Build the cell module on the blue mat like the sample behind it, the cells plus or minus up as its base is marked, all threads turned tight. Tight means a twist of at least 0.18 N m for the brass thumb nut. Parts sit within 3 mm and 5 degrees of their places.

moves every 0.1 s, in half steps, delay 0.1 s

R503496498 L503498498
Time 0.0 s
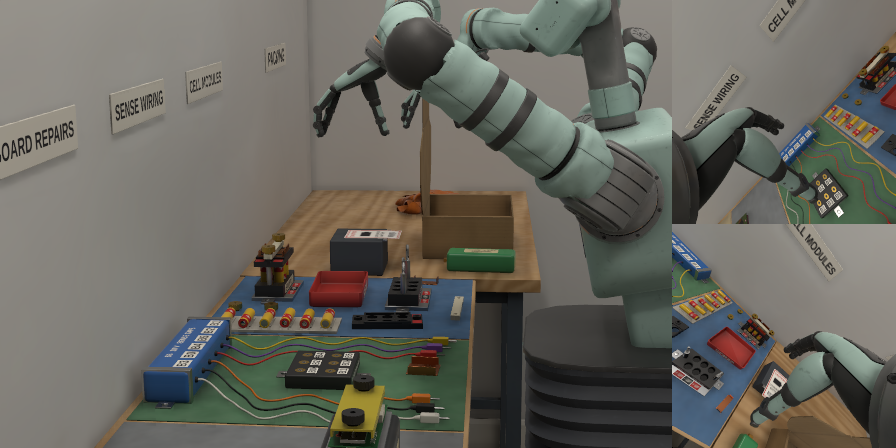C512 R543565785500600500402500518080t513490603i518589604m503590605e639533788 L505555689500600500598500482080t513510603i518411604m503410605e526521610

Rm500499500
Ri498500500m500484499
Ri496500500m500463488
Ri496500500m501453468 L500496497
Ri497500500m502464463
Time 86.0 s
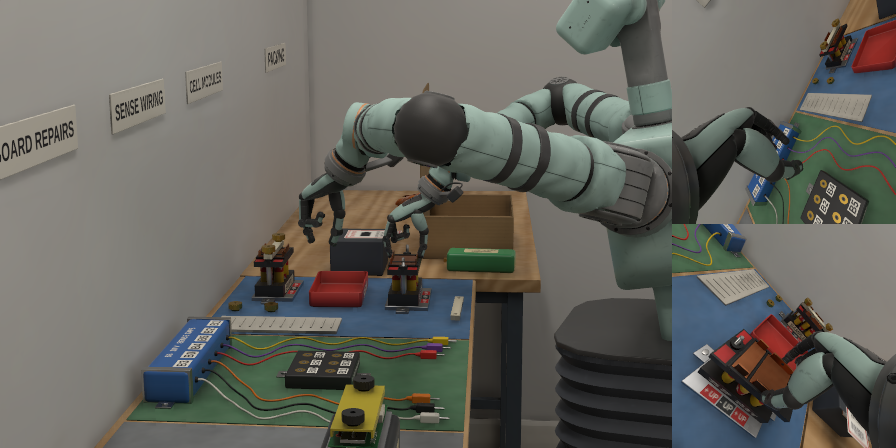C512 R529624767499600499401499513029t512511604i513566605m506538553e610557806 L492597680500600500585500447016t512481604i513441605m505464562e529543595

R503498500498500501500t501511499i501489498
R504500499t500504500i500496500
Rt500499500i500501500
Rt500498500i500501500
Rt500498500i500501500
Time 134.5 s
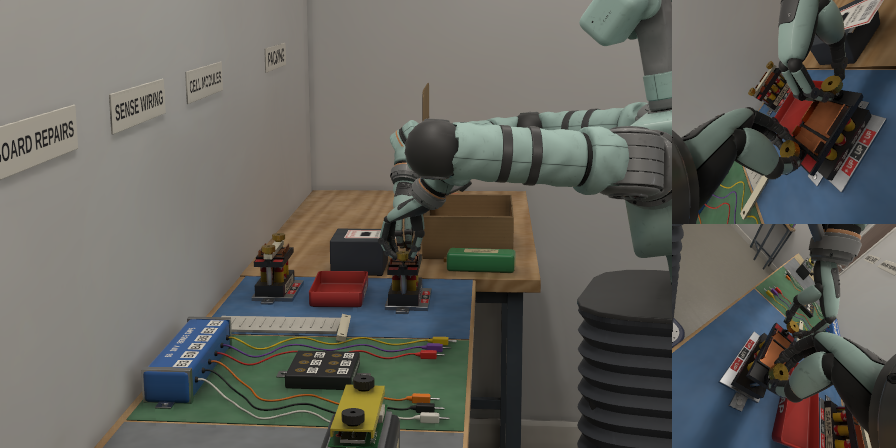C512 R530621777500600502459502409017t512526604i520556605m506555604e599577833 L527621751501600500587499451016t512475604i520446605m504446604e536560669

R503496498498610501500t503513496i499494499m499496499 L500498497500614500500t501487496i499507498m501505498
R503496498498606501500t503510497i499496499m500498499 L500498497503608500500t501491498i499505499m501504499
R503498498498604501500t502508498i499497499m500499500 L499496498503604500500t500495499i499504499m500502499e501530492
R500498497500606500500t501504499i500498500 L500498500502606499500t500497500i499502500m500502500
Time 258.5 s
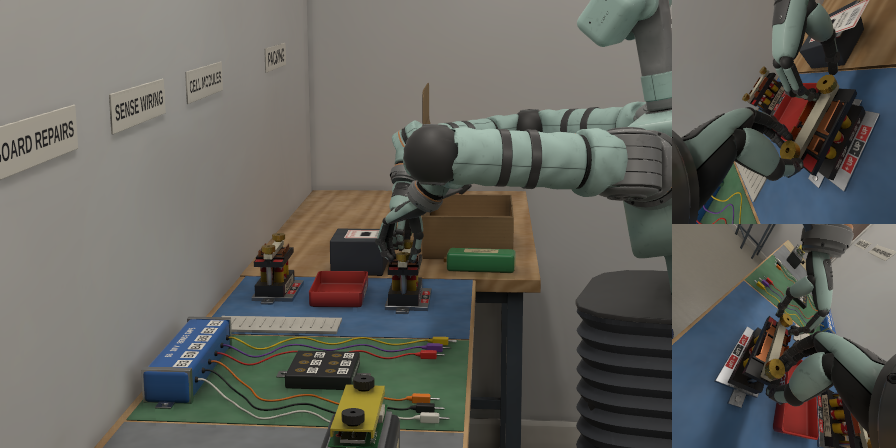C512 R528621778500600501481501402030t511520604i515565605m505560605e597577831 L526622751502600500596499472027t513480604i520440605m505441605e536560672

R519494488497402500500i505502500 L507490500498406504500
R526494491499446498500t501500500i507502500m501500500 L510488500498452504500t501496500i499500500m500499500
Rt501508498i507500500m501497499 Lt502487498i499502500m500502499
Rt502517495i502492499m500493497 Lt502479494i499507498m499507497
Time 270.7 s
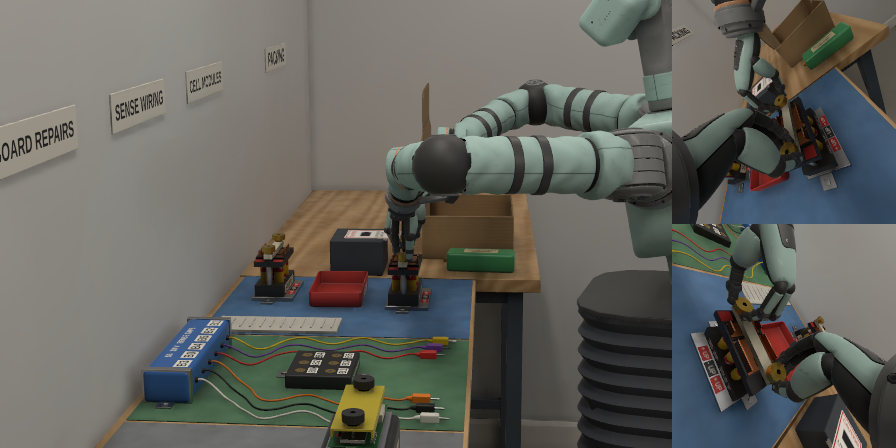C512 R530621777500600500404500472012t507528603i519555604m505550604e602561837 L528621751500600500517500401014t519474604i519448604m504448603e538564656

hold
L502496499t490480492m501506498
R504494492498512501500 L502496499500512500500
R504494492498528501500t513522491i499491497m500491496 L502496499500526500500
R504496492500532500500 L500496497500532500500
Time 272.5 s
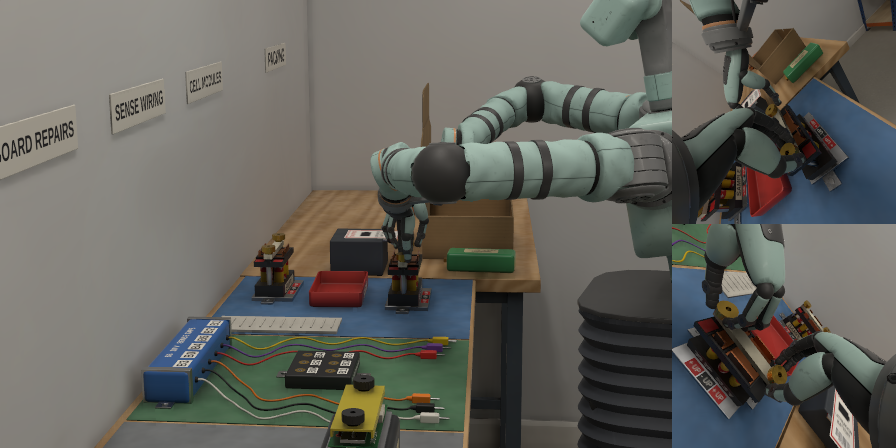C512 R530621776500600500400500496030t513518604i520561605m505561605e600559834 L528621751500600500492500400018t519477604i520448604m506444604e538567657

Rt499501500 Lt494506500i499491501m500496501
Lt495503501i499492502m500499501
Rm500499500 Lt498501501i500497502
hold
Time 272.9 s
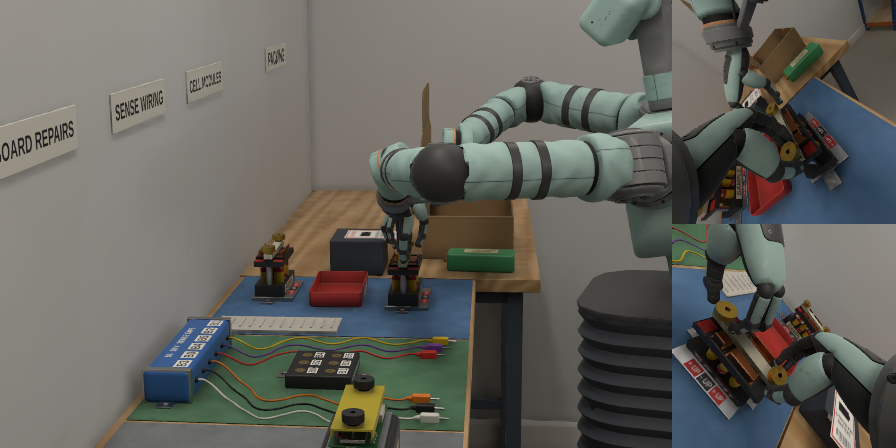C512 R530621776500600500400500497031t513517604i520561605m505561605e600559834 L527621751500600500493500400031t513483604i519438605m506439605e538567657

Li501502500
hold
hold
R504498499500462500500 L499498498500464500500
R506498501500426500500 L498498497500426500500
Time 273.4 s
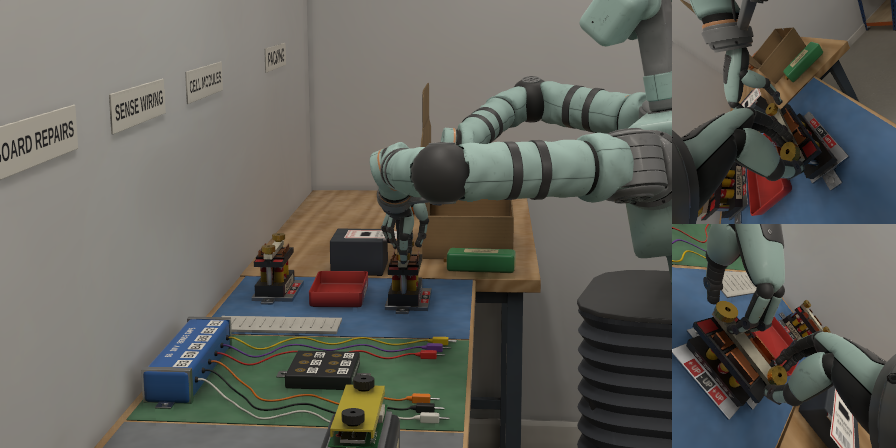C512 R530621776501600500400501493031t513518604i520561605m505561605e601560835 L527621751500600500497500400030t513482605i520440606m506440605e538566656

R507496502498414501500 L503498498498414501500
R504496502498412501500t500502500i500497500m500498500 L504498499500412500500t500497500i499502500m500502500
R498498501498412501500t500503500i500498500m500499500 L501496502500410500500t500493498i499504499m499503499
R497498500498418501500t500507499i500496499m500497499 L500496503501416502500t501486496i499507498m499506498
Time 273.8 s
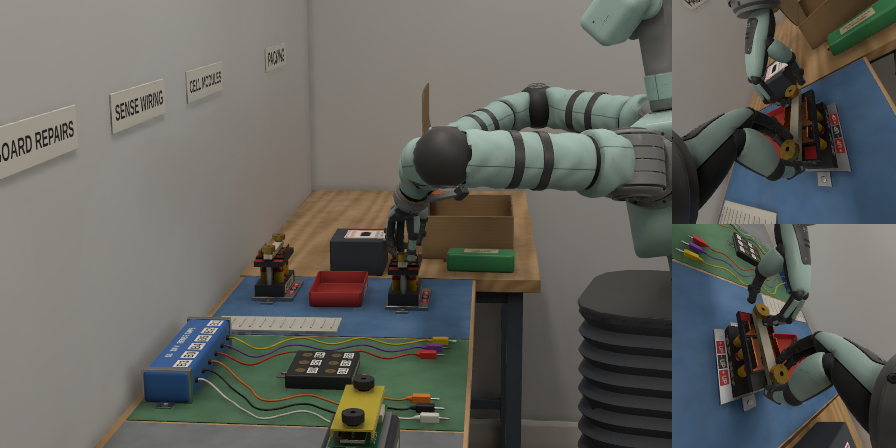C512 R531621777500600501425501434029t513518604i520560605m505560605e603567838 L527621750500600499558499419027t513481605i520441605m506441605e538561660

R502498499498448501500t500508498i499496499m500496499 L501496502501450502500t501479494i499511497m499509497
R503496498500484500500t500508498i499495499m500496499 L503496500500486500500t502476492i499511497m500510497
R503496498500502500500t501507498m500496499 L503496500500502500500
R502496499500510500500t501508498i500496499 L500496500500508500500t504476491i498512497m500508497
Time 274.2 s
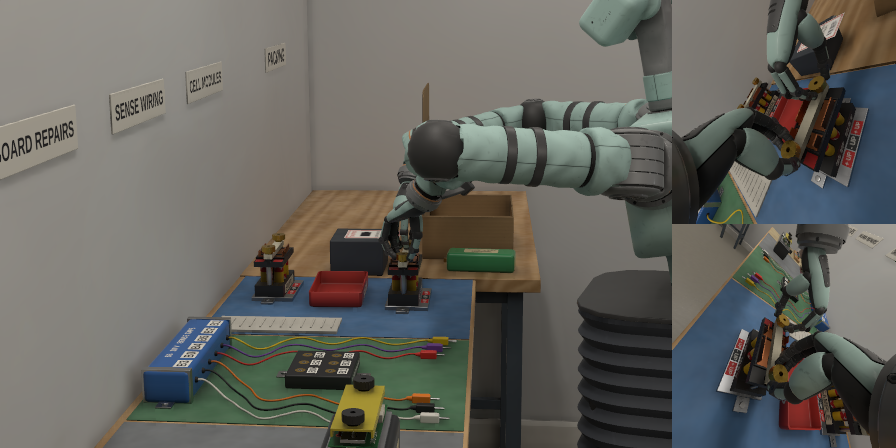C512 R531621776500600500448500414020t513524603i519557605m505557604e602571837 L527621750500600500580500440016t511475603i520446604m505447603e537560664

R504496499500528500500t501510498i500496499m500496499 L500496500500526500500
R504496499500546500500t501511497i500495499m500496499 L500496500500546500500t504476491
R505496496500550500500t503512497i499494499m500495499 L499496498500552500500
R504496495500550500500t504513497i499493499m500494499e498460494 L498496501502552499500e504500482
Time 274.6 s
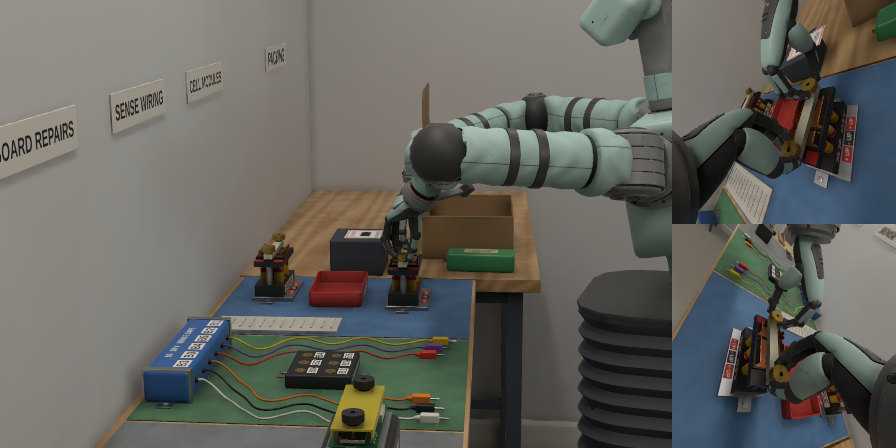C512 R531621776500600500432500427018t511525603i520555605m505556604e603567838 L527621750499600500567500425016t514475604i519445605m505448603e538561660

R502496496500546500500t506514496m499493498 L498498501502548499500i499514495m500506498
R502496496500542500500t508516495i499494498m499492497 L500498503500544500500t497476490
R502496496501540502500t510518494i499494498 L500496503500540500500
R502496496501536502500t511519494m500492497 L500496503502536499500t493476490i499515495m500503499
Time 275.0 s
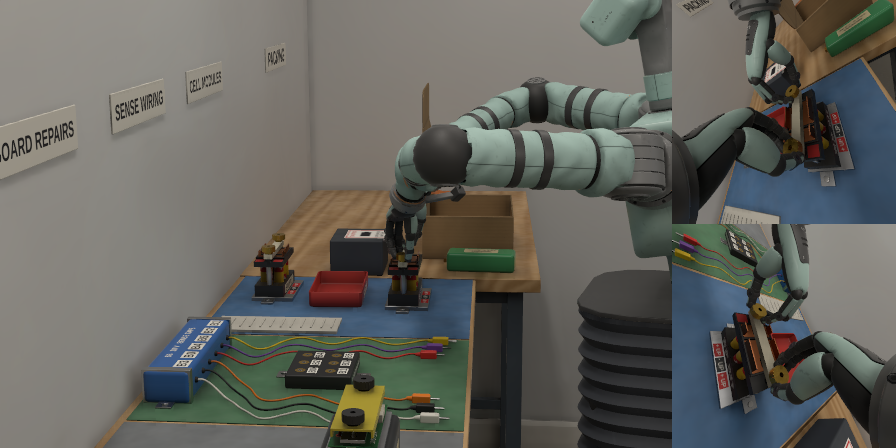C512 R531621776500600499411500454017t507524603i520553605m505555605e603560837 L526621750500600500536500407015t520475604i519444605m505450603e539561656

R499496498500532500500t508521493i499493498m500490496 L501496504502534499500t491477490
R499496498500528500500m499488496 L501496504500528500500
R500496500500518500500t508523492 L501496504500518500500t488478491
Rt509524491m499487495
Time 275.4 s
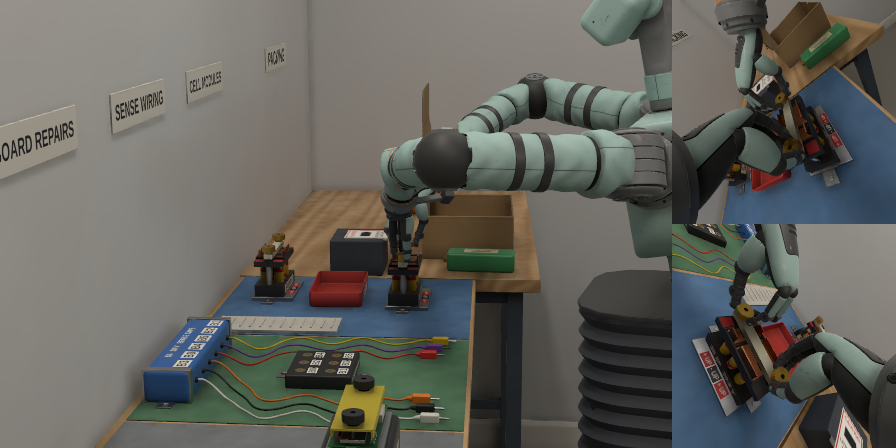C512 R531621775500600500403500477016t510525604i520550604m506556605e601558835 L526621750500600500513500401013t522474603i520444605m504451603e538563656

Rt509525490i499494498 Lt486478490m501501499
Rt510526490m500486494
L503498500500500500500
Lt485477490
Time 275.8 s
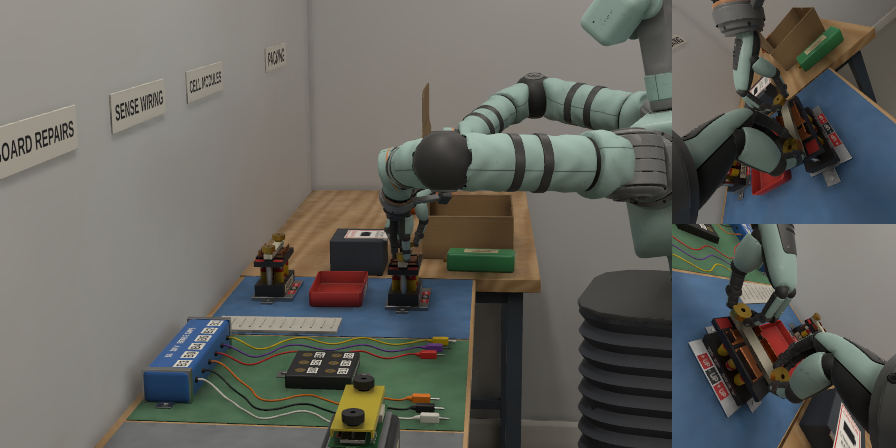C512 R531621775500600500402500480015t510525604i520550604m506556605e601557835 L526621750500600500510500401014t521474604i520444605m504451603e538563656

hold
Rt509525489i498492497
Rt508522492i498493498m498487495 Lt491480492i499512496
Rt503510497i499497499m499495498 Lt496492498i499505499m500502500
R500498500t500499500i500501500m501500500 Lt501500500i499500500m500499500
Rt500499500m501501500 Lt500501500i499499500
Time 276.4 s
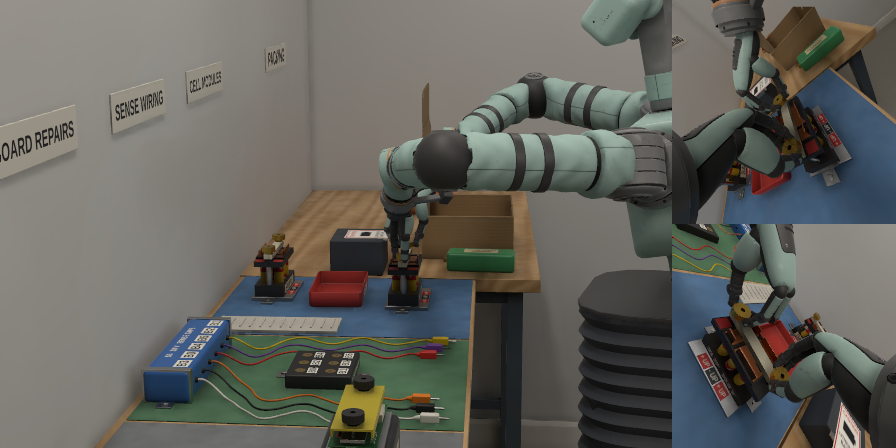C512 R531621775500600500402500480017t511524604i520551605m506556605e601557835 L526621750500600500511500401017t517476604i520443606m504449604e538563656

Rt501499500i500502500m501502500 Lt499501500i500498500m500497500
Rt501499500i500503500m500503500 Lt498501500i500498500m500497501
Rt501496500i500505500m500505500 Lt498504500i500496500m500494501
Rt502495500i500506500m499503500 Lt497505500i500495500m501492501
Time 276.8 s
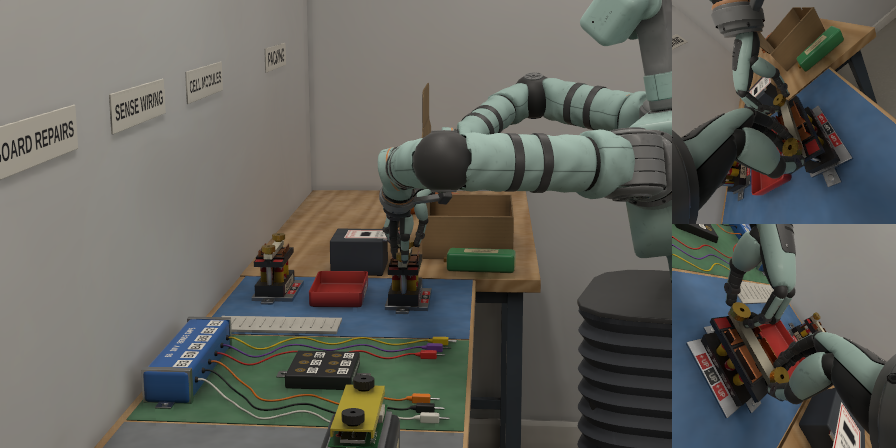C512 R531621775500600500402500480022t511522604i520554605m507559605e601557835 L526621750500600500510500401021t517478604i520441605m504447604e538563656

Ri500505501m499501500 Lt496505500i500495500m501494501
Rt501498500i500504501 Lt497502500
Li500497500
hold
Li500499500
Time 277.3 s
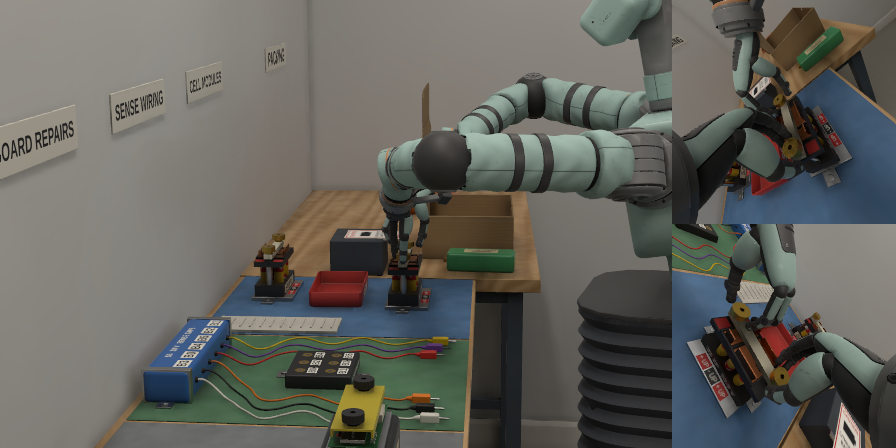C512 R531621775500600500402500480030t512518604i520560606m506561605e601557835 L526621750500600500510500401031t513482604i520436605m505440605e538563656

Rt500501500
hold
R503496500 L503496500i500501500
R503482500 L503480500m500499500
R507462500t500498500i500502500m500502500 L503462498t499503500i500499500m500497500
R526452505t500493500i500507500m500507500 L514452479t499508500i500493500m500491500
R548448511t500490500i500510500m500510500 L527446460t499510500i500492500m500490500
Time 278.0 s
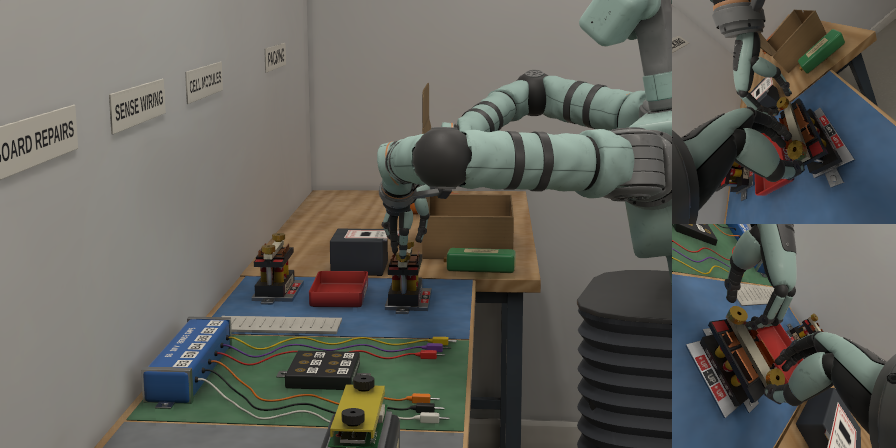C512 R531617776500600500402500480030t512518604i520561606m506561605e602555835 L526617750500600500510500401032t513483604i520437605m505439605e539561656

R561448515 L535448449t500507500
R566452516 L537452445i500498500
R557460513 L531460452m500499500
R543470511 L524468462t500501500
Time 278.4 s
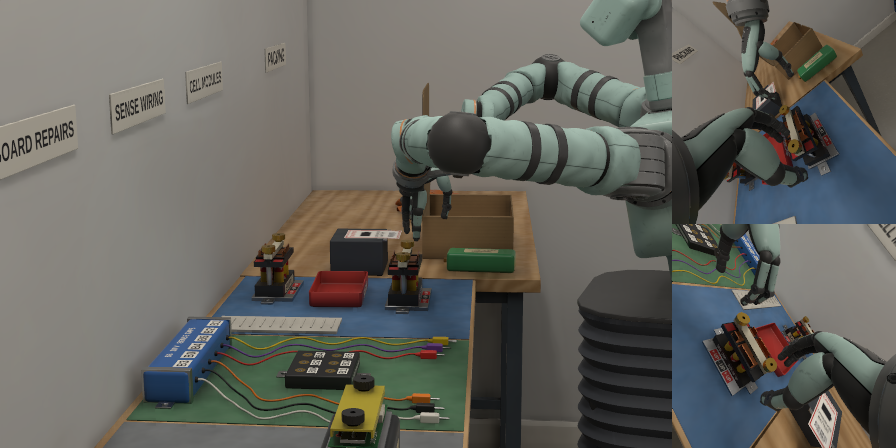C512 R543607778499600500402499480049t512509604i520570606m506570605e611547841 L532607740499600500510500401049t512491604i520429605m505429605e544554645

R525482507 L513480478
R510492503
hold
hold
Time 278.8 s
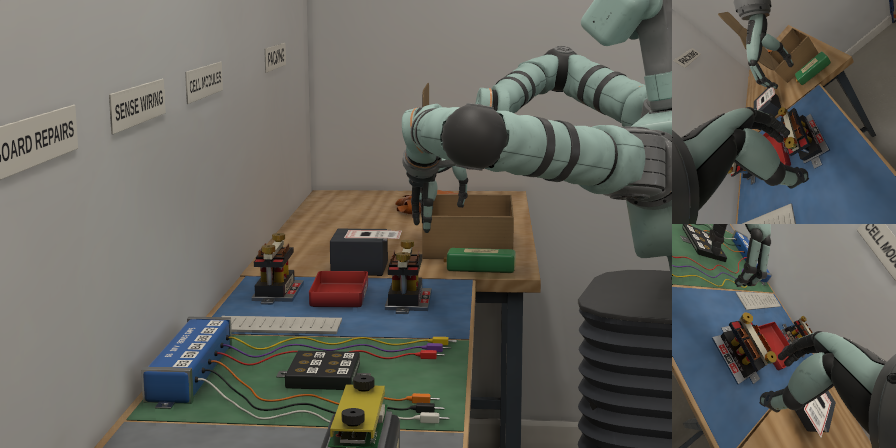C512 R549603780500600500402499480050t512508604i520570606m506571605e616545844 L535603734500600500510500401050t513492604i520429605m505429605e547552639

hold
R504496499
hold
hold
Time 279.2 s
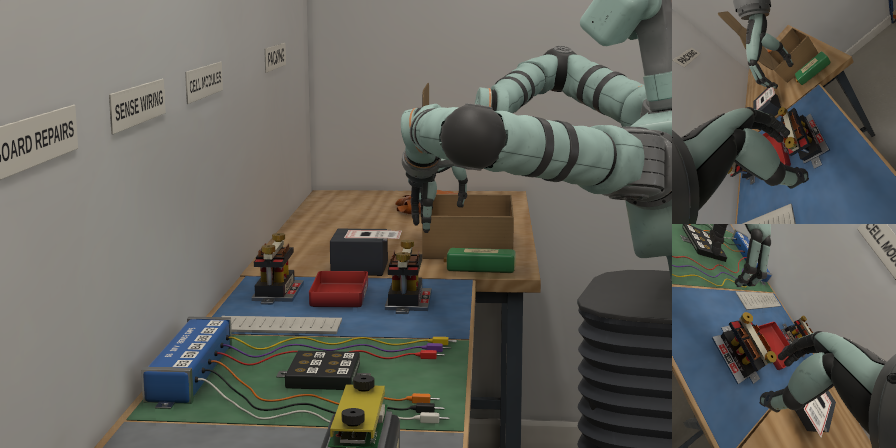C512 R549603780500600500402500480050t512508604i520570606m506571605e616544844 L535603735500600500510500401050t513492604i520429605m505429605e547552639

hold
hold
hold
hold
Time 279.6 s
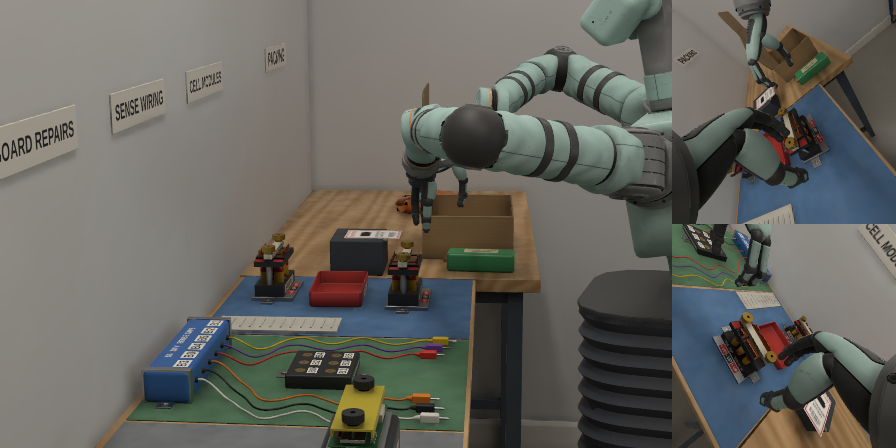C512 R549603780500600500402500480050t512508604i520570606m506571605e616544844 L535603735500600500510500401050t513492604i520429605m505429605e547552639

hold
hold
hold
hold
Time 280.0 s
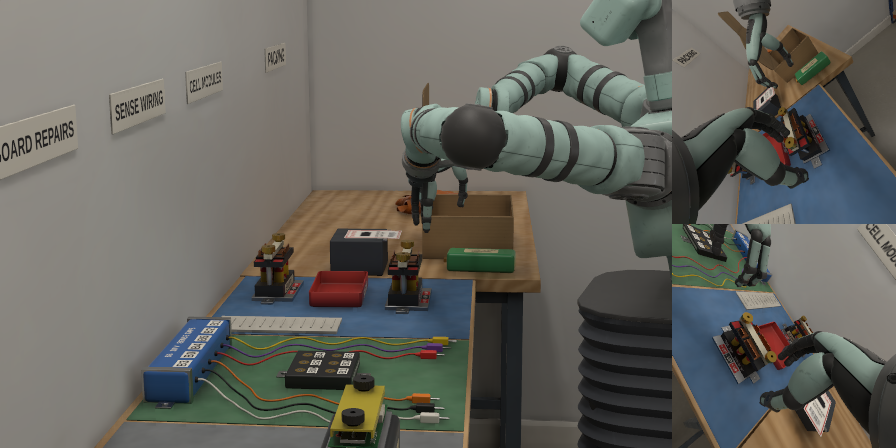C512 R549603780500600500402500480050t512508604i520570606m506571605e616544844 L535603735500600500510500401050t513492604i520429605m505429605e547552639

done
